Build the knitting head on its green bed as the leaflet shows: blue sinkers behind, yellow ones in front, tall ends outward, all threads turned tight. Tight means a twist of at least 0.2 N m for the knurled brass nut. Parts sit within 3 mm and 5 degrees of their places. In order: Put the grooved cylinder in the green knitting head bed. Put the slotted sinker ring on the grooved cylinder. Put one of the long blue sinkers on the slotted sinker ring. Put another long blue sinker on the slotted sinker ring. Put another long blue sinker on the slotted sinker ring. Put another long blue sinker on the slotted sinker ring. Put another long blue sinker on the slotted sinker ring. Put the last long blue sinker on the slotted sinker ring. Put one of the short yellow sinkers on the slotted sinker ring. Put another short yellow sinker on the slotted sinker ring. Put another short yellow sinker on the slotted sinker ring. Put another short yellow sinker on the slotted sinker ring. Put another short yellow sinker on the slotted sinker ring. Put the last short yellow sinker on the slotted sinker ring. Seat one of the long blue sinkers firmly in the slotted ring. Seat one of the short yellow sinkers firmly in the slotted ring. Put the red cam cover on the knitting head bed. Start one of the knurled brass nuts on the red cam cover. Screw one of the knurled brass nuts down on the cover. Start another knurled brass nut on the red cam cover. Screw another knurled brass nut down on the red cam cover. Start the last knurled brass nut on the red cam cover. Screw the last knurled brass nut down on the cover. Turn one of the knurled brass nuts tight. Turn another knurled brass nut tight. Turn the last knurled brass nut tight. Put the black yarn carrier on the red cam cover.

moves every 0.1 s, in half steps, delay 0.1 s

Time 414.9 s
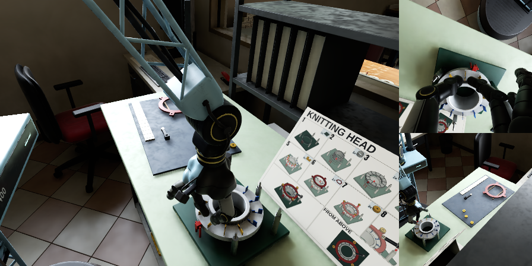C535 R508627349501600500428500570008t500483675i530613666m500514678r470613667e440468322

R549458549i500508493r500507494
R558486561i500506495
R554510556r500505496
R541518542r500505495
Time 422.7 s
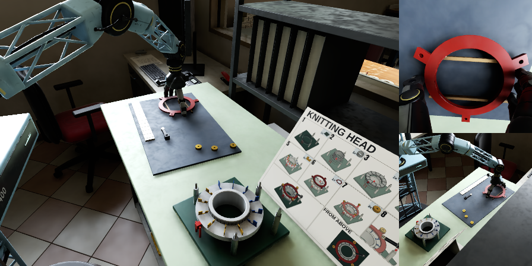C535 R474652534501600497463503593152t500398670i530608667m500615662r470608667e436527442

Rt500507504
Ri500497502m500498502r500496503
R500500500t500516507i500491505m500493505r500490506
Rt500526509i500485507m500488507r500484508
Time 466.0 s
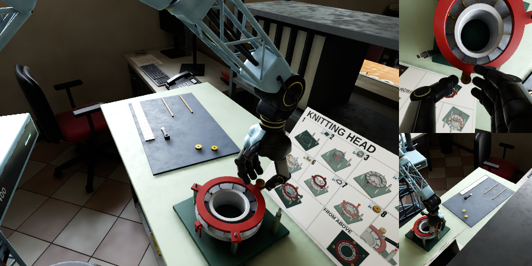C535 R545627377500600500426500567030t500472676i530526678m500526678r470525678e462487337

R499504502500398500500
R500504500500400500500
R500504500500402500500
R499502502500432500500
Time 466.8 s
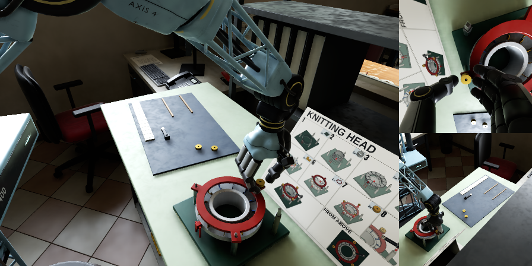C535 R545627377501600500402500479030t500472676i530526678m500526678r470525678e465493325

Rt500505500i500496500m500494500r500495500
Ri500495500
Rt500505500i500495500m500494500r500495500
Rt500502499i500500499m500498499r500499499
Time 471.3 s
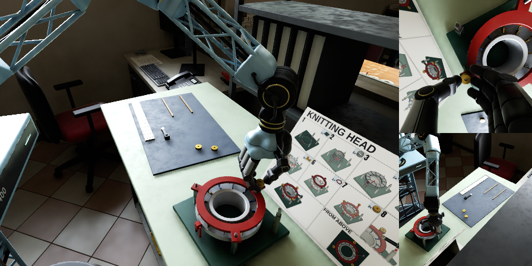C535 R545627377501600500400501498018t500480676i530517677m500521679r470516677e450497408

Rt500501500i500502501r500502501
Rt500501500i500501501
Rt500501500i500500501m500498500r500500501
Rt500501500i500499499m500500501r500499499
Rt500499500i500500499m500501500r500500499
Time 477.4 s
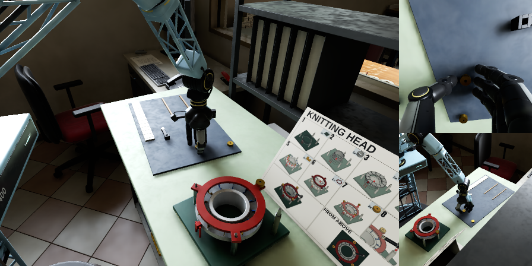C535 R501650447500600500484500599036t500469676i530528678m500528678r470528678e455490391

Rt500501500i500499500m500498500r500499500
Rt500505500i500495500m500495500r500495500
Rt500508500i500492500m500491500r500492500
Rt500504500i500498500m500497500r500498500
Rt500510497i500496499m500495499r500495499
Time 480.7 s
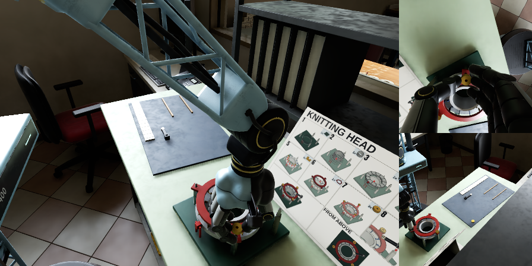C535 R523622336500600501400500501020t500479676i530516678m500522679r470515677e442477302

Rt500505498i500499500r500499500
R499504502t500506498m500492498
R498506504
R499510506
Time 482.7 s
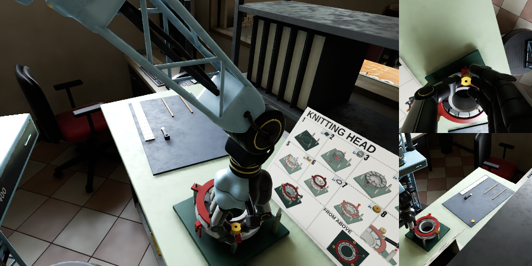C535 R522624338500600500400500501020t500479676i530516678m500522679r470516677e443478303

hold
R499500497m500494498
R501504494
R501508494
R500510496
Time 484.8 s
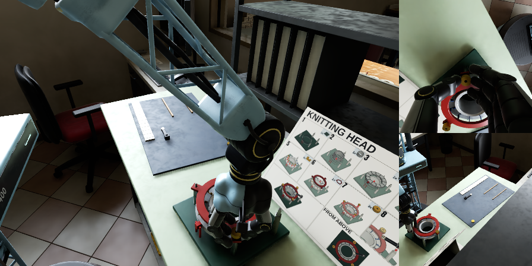C535 R523628336500600500405500530020t500479676i530516678m500521679r470516677e445478306

R497500501500606500500
R497500501500608500500
R496500503500608500500
R496500503500608500500
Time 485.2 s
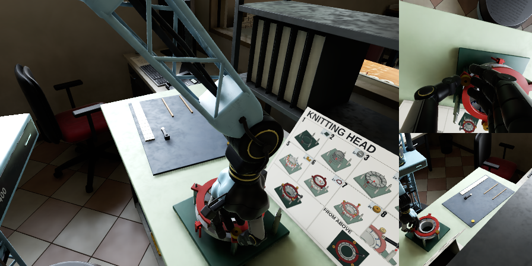C535 R522628336500600500449500586020t500478677i530516678m500521679r470516677e445474317

R496500503499606502500
R498500504499606502500
R498500504500608500500
R498500504500608500500
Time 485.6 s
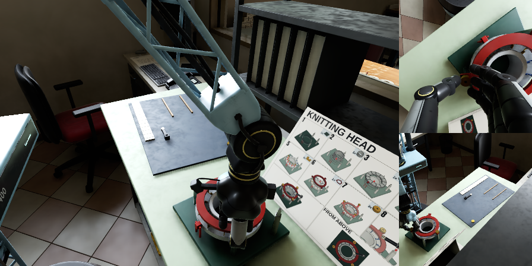C535 R522628337500600500523500597020t500478677i530516678m500521678r470516677e446471328

R498500504500608500500
R500500504500606500500
R500500504500608500500
R501500503500610500500
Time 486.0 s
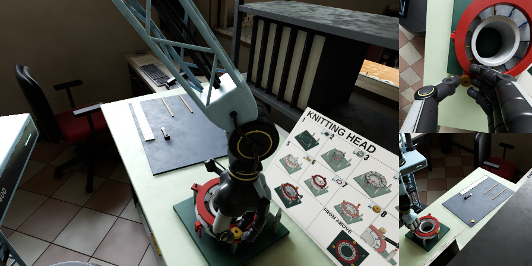C535 R522628337500600500584500554020t500478677i530516678m500521679r470516677e446470338

R501500503500612500500
R501500503500612500500
R501500503499612502500
R501500503499610502500
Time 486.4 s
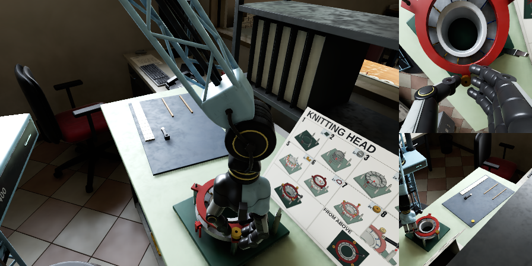C535 R522628337500600500598500479020t500479676i530516678m500522679r470516677e447471349

R501500503500608500500m500495499
R501500503500606500500
R500500500500606500500
R500500500500608500500t500503498
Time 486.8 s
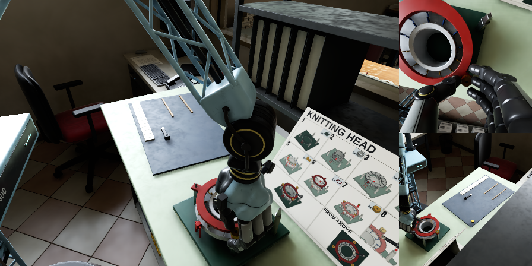C535 R523628337500600500555500416020t500479676i530516678m500523679r470516677e448472359

R500500500500608500500t500502499i500501500r500501500
R500502500499608502500
R500502500499606502500t500503499m500493498
R498500499500606500500t500505499i500499500m500492498r500499500
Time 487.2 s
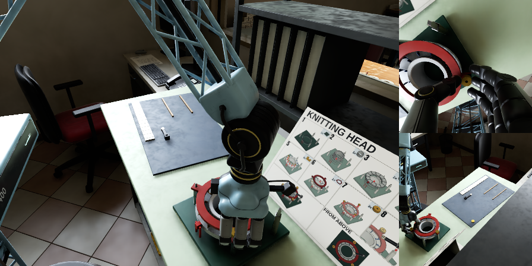C535 R523628337500600500481500402020t500479676i530517678m500523679r470516677e449475370

R498500499500604500500t500506498i500498499m500491497r500498499
R498502499500602500500
R497502501499602502500i500499500m500493498r500499500
R496500500499602502500t500505498
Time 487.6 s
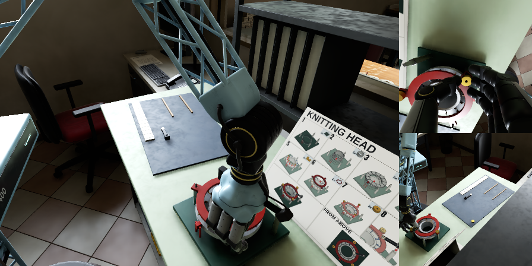C535 R523628337500600500420501440019t500480676i530515677m500522679r470515677e449479380

R497502501500600500500
R497502501500598500500t500505498
R497500501500570500500t500504498
R497502501499532502500m500494498r500501500
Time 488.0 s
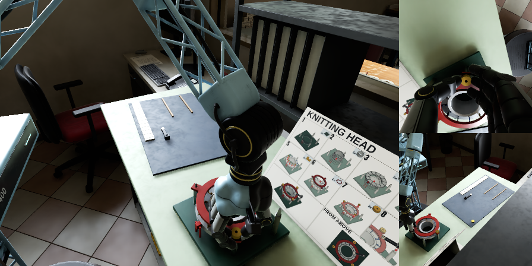C535 R523627336501600500400501508020t500479676i530515677m500522679r470515677e450485390

hold
R499502502500500500500t500506498m500493498r500500499
R499500502t500508498i500499500r500499500
Rm500493498r500498500
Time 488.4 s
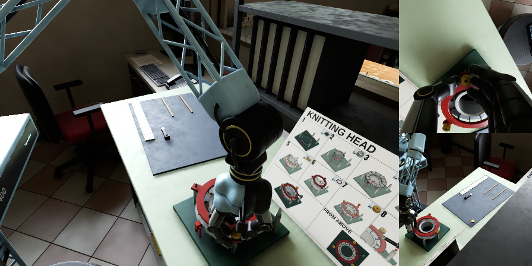C535 R523628336500600500402500522020t500478676i530515677m500521679r470515677e450486393

Rt500504499m500497499r500499500
R497500501502494501500t500499500i500501500m500500499r500501500
R497500501502474501500m500501500r500502500
R499498502500450500500t500499500i500502500r500503500
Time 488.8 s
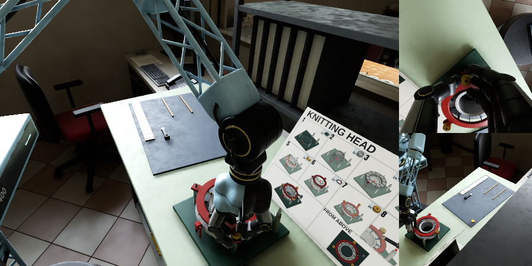C535 R523627336501600500402501521021t500478676i530515677m500522679r470514677e450486392

R500496500500426500500t500499499i500502500m500502500r500503500
R501496503500408500500t500498499i500503500m500502500r500503500
R500498500500400500500t500494499i500507500m500505499r500507500
R502498501500398500500t500494500i500508501m500503500r500507501
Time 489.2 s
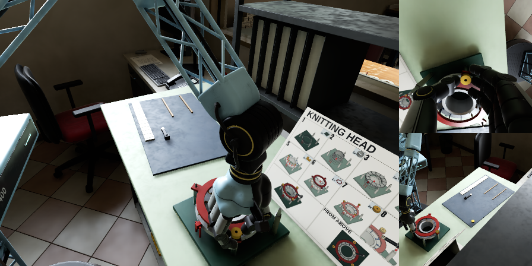C535 R523627337500600500403500474024t500476676i530517677m500524679r470518677e450482385

R500498500500398500500t500497501r500506501
R502498501500396500500m500499500
R499500502500396500500t500501500i500502500r500502500
R499500502501396498500
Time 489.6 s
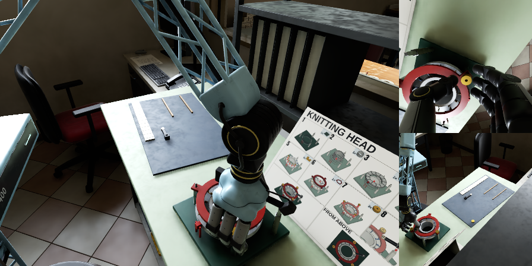C535 R523627337499600500446500416032t500471676i530524678m500527679r470524678e449477375

R497500501501394498500r500501500
R498498499500394500500
R499498502500394500500
R499500502500394500500
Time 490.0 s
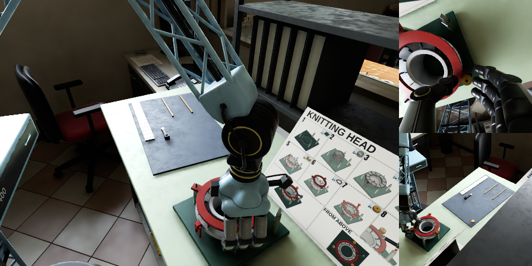C535 R523627337500600500518500402030t500472676i530525678m500526678r470525678e448473365

R498500499502392501500
R498500499502390501500
R498500499500390500500
R497500501500390500500
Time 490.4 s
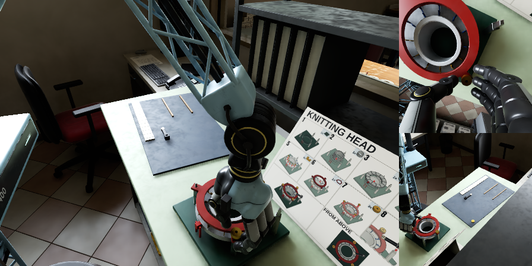C535 R522627337500600500581500442030t500472676i530525678m500526678r470525678e447471354

R498498499500390500500
R499498497502388501500
R499500497502388501500
R498500499500390500500
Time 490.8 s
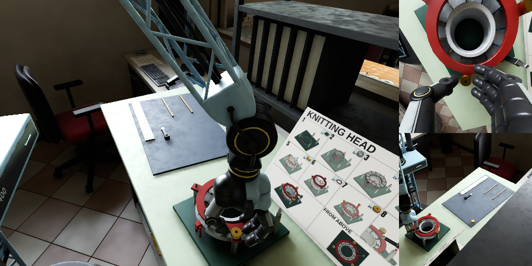C535 R522627337500600500599500517030t500472676i530525678m500526678r470525678e446470344

R498500499500390500500
R499500497500390500500
R500500496500392500500
R501500498500394500500
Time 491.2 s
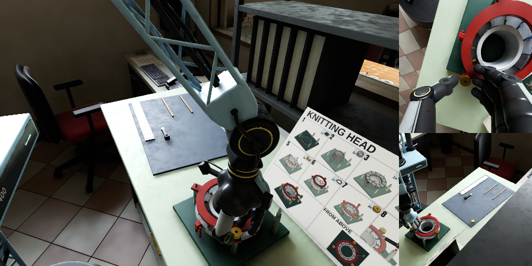C535 R522627337500600499557500582030t500472676i530525678m500526678r470525678e446470333

R500500500502394501500
R501500498502394501500
R502500496500394500500
R503500499500394500500
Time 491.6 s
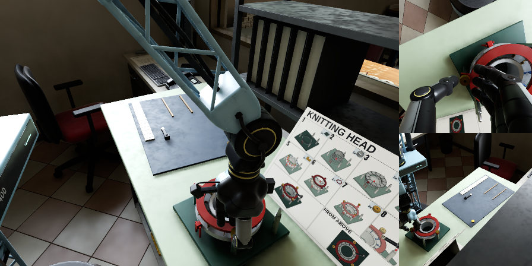C535 R522627337500600500485500599030t500472676i530525678m500526678r470525678e445472322

R502502501500394500500
R503504499500396500500
R500504500500396500500
R502504501500394500500
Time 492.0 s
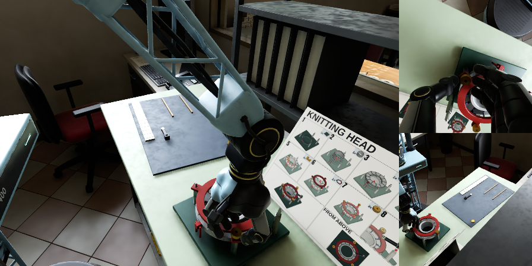C535 R522627336500600500421500562030t500472676i530525678m500526678r470525678e445475311

R500504500502400501500
R501502498502436501500
hold
hold
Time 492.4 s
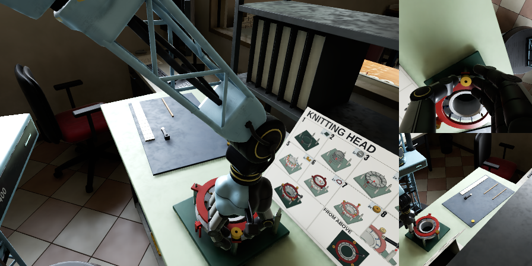C535 R523628336500600500400500502030t500472676i530525678m500526678r470525678e445480302

hold
R500500500500500500500t500502500i500498500m500497500r500499500
Rt500505500i500495500m500494500r500496500
hold
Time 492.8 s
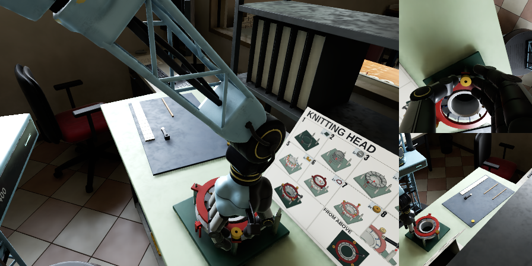C535 R523628336500600500400500500029t500473676i530525678m500525678r470525678e445480301

Rt500505500i500495500m500495499r500496500
Rt500501500i500499500m500498499r500501500
Rt500505498i500498499m500496498r500498499
Rt500512495i500495498m500492497r500495498
Rt500517493i500492497m500489496r500492497
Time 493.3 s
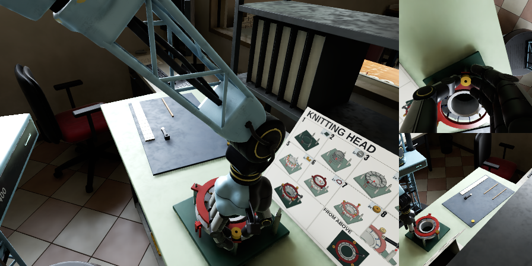C535 R523628337500600500400500500021t500477676i530520678m500522678r470522678e445480301

R500500500500504500500r500493498
R497500501500528500500t500515494i500495498m500487496r500495499
R496498500500556500500
R496498500500582500500t500513495i500499500
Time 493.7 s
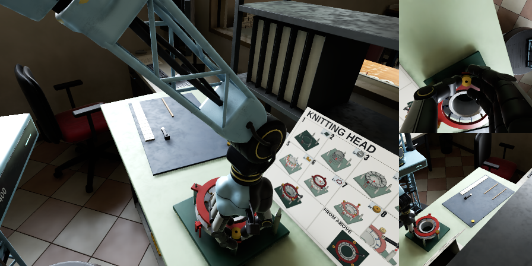C535 R523628337500600500400500507018t500481675i530513675m500522678r470514675e445480302

R496500500500598500500t500511496i500501501m500488497r500500501
R495498502500606500500t500510496r500501501
R495498502498608499500t500509497m500489497r500502501
R495500502498610499500t500509497i500501501
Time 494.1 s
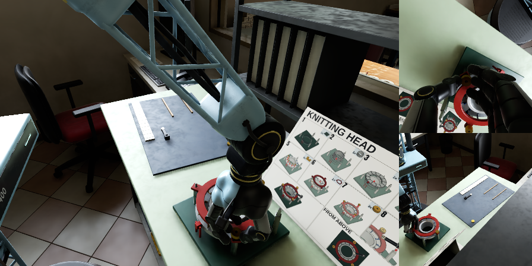C535 R523628336500600501424500565018t500480675i530512675m500522678r470513676e446476311

R496500503500610500500t500508497i500502500m500490497r500502500
R496500503500608500500t500507498i500502501m500491498r500502501
R495500504500608500500t500506498i500502501m500492498r500502501
R497500505499608502500i500502501
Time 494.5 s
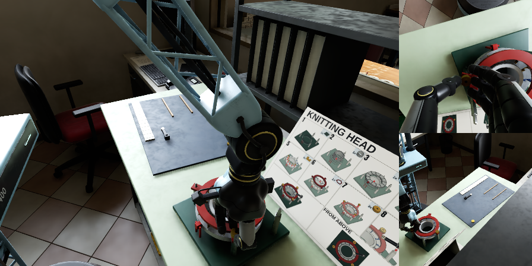C535 R522628336500600500491500600019t500479675i530514676m500521679r470515676e446472323

R497500505499610502500t500506498m500493498r500501500
R498500504500612500500t500506498r500501500
R497500505500614500500t500505498i500501500r500502500
R497500505500614500500
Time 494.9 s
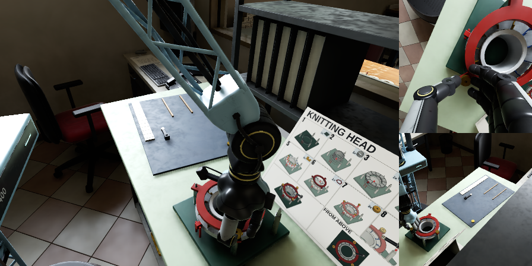C535 R522628337500600500563500578019t500479676i530516677m500521679r470517677e446471334

R500500504500612500500r500501500
R500500504500612500500t500506498r500499500
R501500503500614500500t500507498i500499500m500492498
R501500503499614502500t500508497m500491497
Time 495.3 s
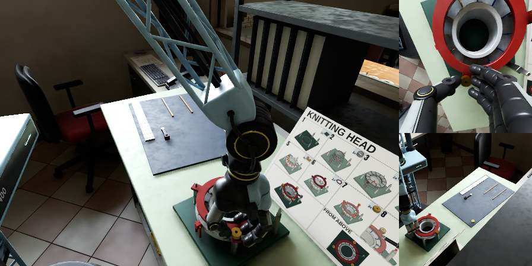C535 R522628337500600500599500510019t500479675i530516677m500521679r470518677e447470344

R501500503499612502500i500498500m500490497r500498500
R501500503500612500500t500506498i500499500m500491497r500499500
R501500503500612500500
R502500501500610500500t500505499i500501500m500492498r500501500
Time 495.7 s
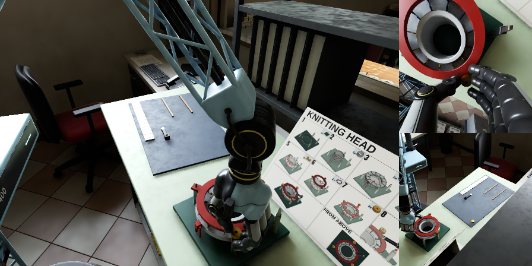C535 R522628337500600500577500436019t500480675i530515677m500522679r470516677e448472355

R502500501499608502500t500504499
R500500500500606500500t500503499
R500500500500606500500t500502499i500501500r500501500
R498500499500606500500r500501500
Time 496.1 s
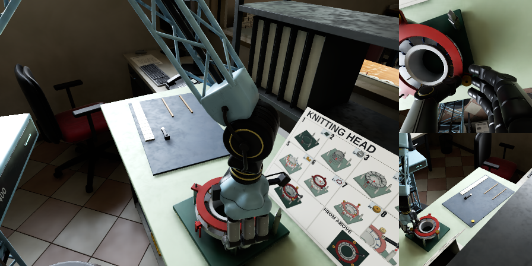C535 R523628337500600500511500401020t500480675i530516677m500523679r470517677e449474366

R500500500499606502500m500492498
R498500499499606502500m500491497
R497502501500606500500t500504499
R497502501500606500500t500505499m500491497e503528561
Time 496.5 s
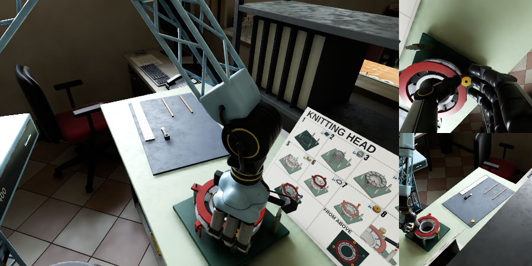C535 R523628337500600500440500420020t500479676i530516677m500522679r470518677e449478376

R497500501500604500500i500499500r500499500
R499500502499602502500t500506498
R497500501499602502500
R497502501500586500500t500505498i500501500m500493498
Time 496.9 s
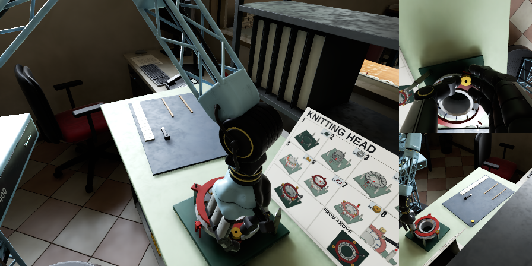C535 R523628336500600500402500482019t500479676i530516677m500521679r470517677e450483387

R499502502500550500500t500504499r500501500
Rt500503499
R499500502t500504499
hold
